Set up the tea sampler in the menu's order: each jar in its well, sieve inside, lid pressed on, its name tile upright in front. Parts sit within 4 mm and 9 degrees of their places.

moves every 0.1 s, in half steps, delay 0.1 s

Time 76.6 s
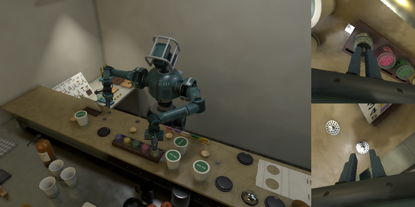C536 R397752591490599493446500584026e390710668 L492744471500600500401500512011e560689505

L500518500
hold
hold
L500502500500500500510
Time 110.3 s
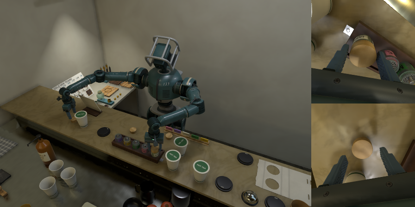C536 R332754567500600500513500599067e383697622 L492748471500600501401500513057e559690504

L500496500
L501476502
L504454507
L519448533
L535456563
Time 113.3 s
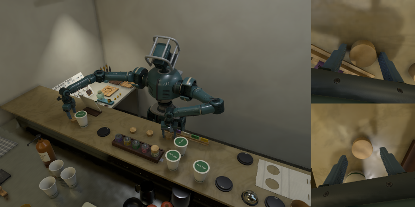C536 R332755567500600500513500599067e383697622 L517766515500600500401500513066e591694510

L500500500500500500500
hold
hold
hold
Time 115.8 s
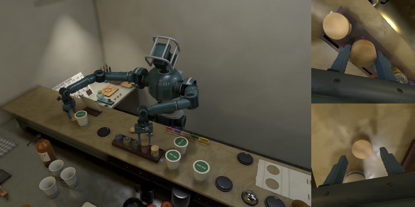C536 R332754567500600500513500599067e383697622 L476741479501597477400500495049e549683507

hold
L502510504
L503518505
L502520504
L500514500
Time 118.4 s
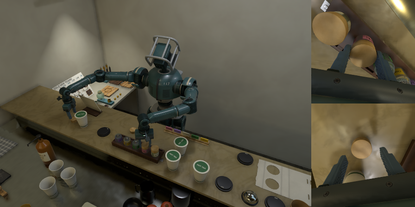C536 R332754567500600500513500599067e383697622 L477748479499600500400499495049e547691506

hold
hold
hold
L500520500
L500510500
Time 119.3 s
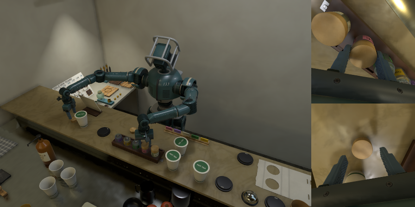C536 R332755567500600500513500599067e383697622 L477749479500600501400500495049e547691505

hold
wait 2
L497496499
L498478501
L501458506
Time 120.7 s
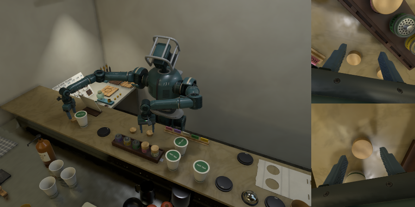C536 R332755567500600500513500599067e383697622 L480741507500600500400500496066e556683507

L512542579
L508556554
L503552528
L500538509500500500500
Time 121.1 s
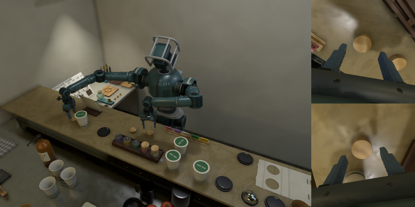C536 R332754567500600500513500599067e383697622 L483749524500600500400500496066e555683507

L500520500
hold
hold
hold
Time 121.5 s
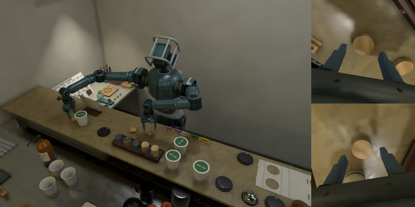C536 R332754567500600500513500599067e383697622 L483754525500600500400500496066e554685506

L500514500
L499530498
L500542500
L499546498
L500538500
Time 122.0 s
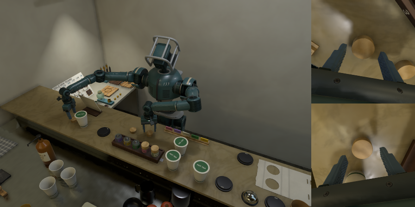C536 R332754567500600500513500599067e383697622 L483759524500600500400500496066e554688505

L500526500
L500512500
hold
hold
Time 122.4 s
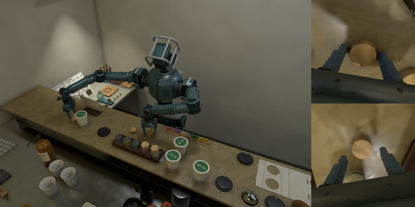C536 R332754567500600500513500599067e383697622 L483765524500600500400500496066e553691505

L500500500500500500474
hold
hold
hold
hold
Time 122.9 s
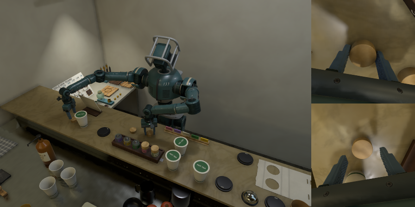C536 R332755567500600500513500599067e383697622 L483765524500600500400500496049e553691505

hold
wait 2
L499478498
L497456495
L487432480496500500500e503462510
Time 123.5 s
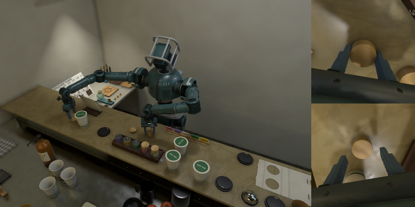C536 R332755567500600500513500599067e383697622 L482763524500600500400500496048e553690505

L477420460493500499500e493458513
L464424440490500498500e482464514
L457438425488500499500e471474513
L451448417484500499500
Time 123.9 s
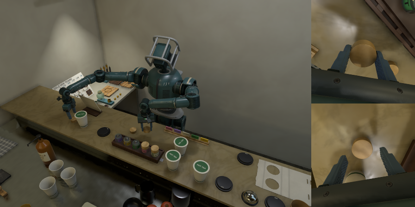C536 R332755567500600500513500599067e383697622 L477748515501600495400500495048e552683507

L450450416484500499500
L450452416484500499500
L452456417485500501500
L458484427485500501500
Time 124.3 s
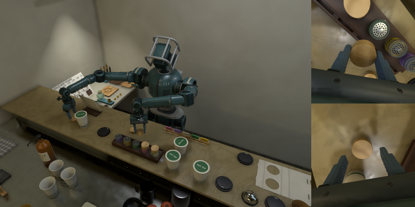C536 R332754567500600500513500599067e383697622 L467737498501599484400501495048e543680510

L466516443488500499500
L482534469493500499500
L492532488
L499518498
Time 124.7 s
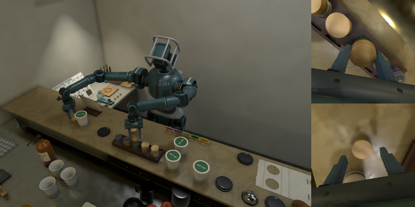C536 R332755567500600500513500599067e383697622 L461740488502598478400501495048e535682512

hold
hold
L502512504
L504522507
L503522505
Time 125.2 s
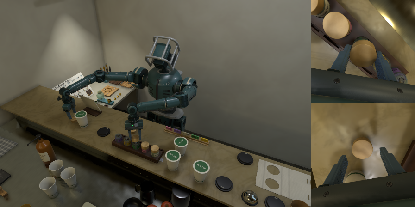C536 R332755567500600500513500599067e383697622 L461742488501597478400500495048e535683511

L501514502
L500508496
L500504491
L500502491
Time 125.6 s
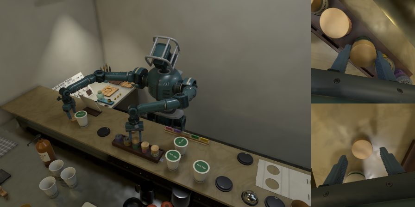C536 R332755567500600500513500599067e383697622 L461745488501597478400500495048e535685511

L500502496501500502500
L499504498510500502500
L500506500521500501500
L500508500527500500500
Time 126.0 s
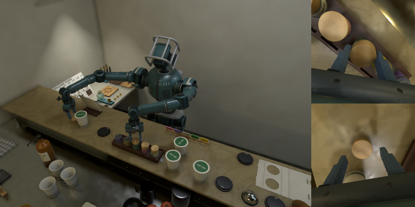C536 R332754567500600500513500599067e383697622 L461746487501598480400500495048e535686510

L501510502526500502500
L499506503517500502500
hold
hold
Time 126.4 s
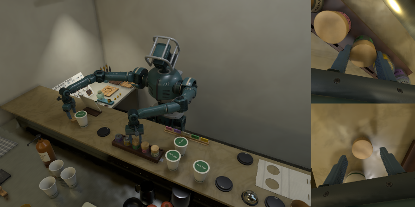C536 R332755567500600500513500599067e383697622 L461748487500600497400500495048e534690509

hold
L500502500504500500500
L500506500506500499500
L500514500504500500500
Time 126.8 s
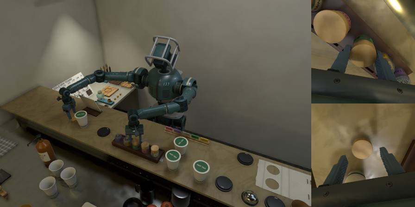C536 R332754567500600500513500599067e383697622 L461748487500600498400500495048e534691509

L501522502
L501528502
L501532502
L501534502504500498500
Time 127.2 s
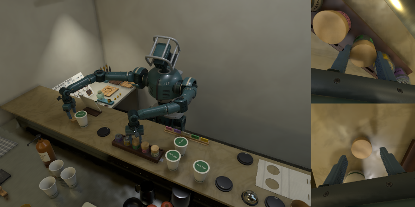C536 R332754567500600500513500599067e383697622 L461748487499600499400499495048e534691509

L501534502
hold
hold
hold
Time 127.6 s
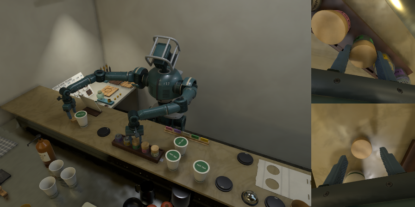C536 R332754567500600500513500599067e383697622 L461749488499600500400499495048e534692509

R498516496 L501520502
R499532494 L501512502
R499546494 L500508500
R500546496 L500504500501500497510
R500538500 L501502502500500500509
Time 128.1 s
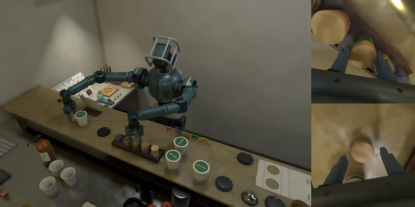C536 R332760566500600500513500599067e383699621 L461749487500600501400500495048e534692509

R500526500
R500512500
hold
hold
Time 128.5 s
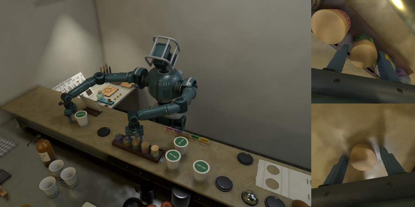C536 R332766566500600500513500599067e383701621 L461749488500600501400500495057e534692509

R500500500500500500474
hold
hold
hold
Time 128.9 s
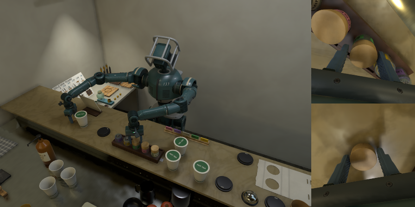C536 R332766566500600500513500599051e383701621 L461749488499600501400500495057e534692509

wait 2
L500498500
L500482500
L499464498
L500448500
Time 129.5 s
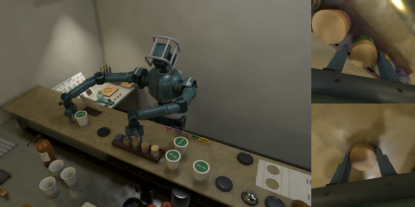C536 R332766566500600500513500599049e383701621 L461748488500600501400500495057e534691509

L500444500
L500452500e494472510
L500468500
L500484500
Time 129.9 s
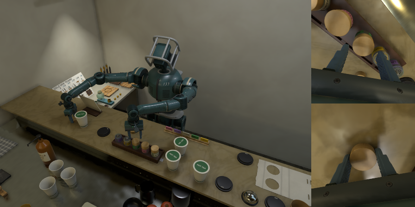C536 R332766566500600500513500599049e383701621 L461737488499600501400499495057e533686511

hold
hold
hold
R500478500 L503476501500500500462
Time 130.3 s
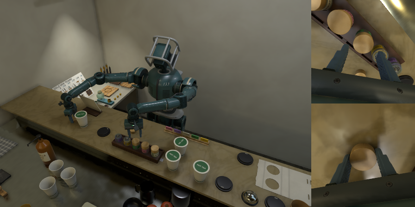C536 R332766566500600500513500599049e383701621 L461735488500600501400500495057e533685511

R500450500 L513454504500496500500
R500418500e505462502 L544446516500484500500
R503400501 L579458527499474498500
R514390493500498500500 L601482534500466500500
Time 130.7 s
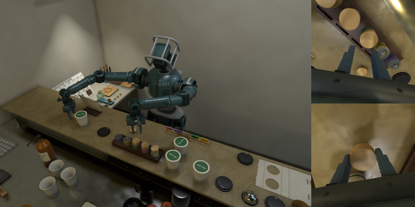C536 R331754566500600500513500599049e383697621 L467727490500600500401500488029e537681511

R528394484501496502500 L610506538500462500500
R549414468500490504500 L612520539502460499500
R570438457500486504500 L612522539502460499500
R586466449500486504500 L612522539502462499500e616502512
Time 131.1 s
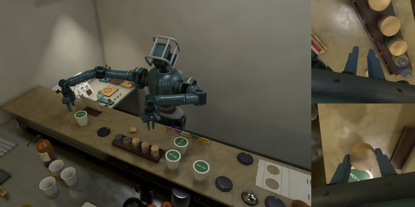C536 R339734562498600500508500600049e385689622 L489727497499600500407499462019e561678508

R592486443500484504500 L613522541501462497500
R595498440500484504500e506484490 L613522541501460497500
R595502440500484504500e508482480 L612522539502460499500
R596502442500484504500e510484475 L612520539500460500500
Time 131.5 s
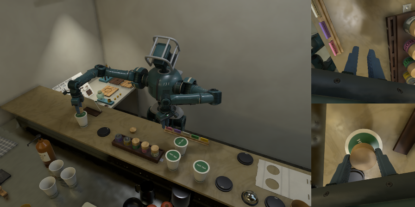C536 R358731550494600500497500600049e386685622 L512732505500600500421500438019e585679512

R596500442500482504500e512486467 L612522539502462499500
R596500442498482505500e514486461 L611522542501462497500
R595500440498484505500e517484455 L608526539501462497500
R597502439498484505500e521484449 L591540532501468497500
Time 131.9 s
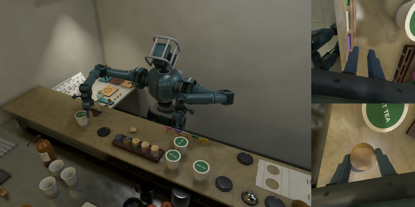C536 R378731538490600499485500599049e388682615 L535736513499600500441499419019e608687522

R597500439499482503500e525484444 L568556523502476499500
R595502440499482503500 L539556514
R595502440498484505500 L514542506500494500500
R595502440498484505500 L503522501
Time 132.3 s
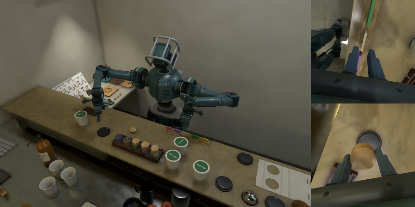C536 R399732526488599497473500596049e393678604 L548746517500600500453500412019e621699532

R595500440498482505500 L499508498
R595500440497482504500
R595500440496484505500e556488438
R595500440496484505500
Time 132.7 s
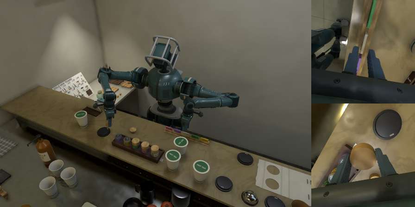C536 R419732513485599494461500592049e402677590 L548748517500600500454500411019e621700532

R598498441497484506500
R598502441497482504500
R594506442497484504500
R573526453497488504500
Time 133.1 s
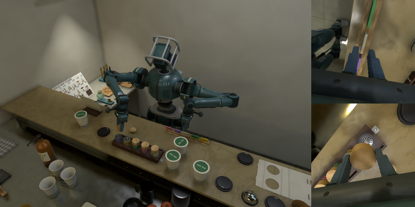C536 R439732501482598490450500587049e416676577 L548748517500600500454500411019e621700532

R549546468497492504500
R521548485498496501500
R507538496
R500522500
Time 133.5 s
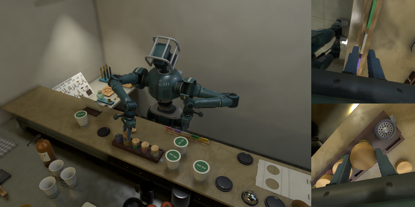C536 R448740495481597488446500584049e424680569 L548748517500600500454500411019e621700532

hold
hold
hold
R501506502
R504514503
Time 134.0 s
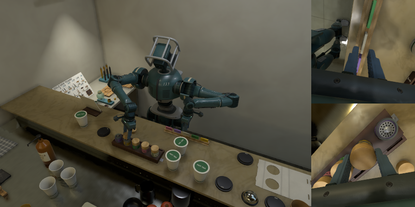C536 R448742495481597488446500584049e424682569 L548748517500600500454500411019e621700532

R504518503
R500514500
R496508497
R493504495
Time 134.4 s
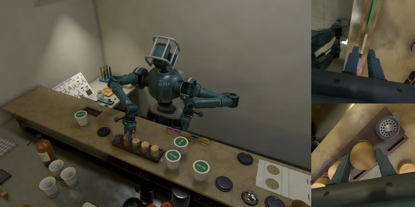C536 R449745496481597488446500584049e423683568 L548748517500600500454500411019e621700532

R494502497
R495502498
R497504499504498491500
R497506499511498483500
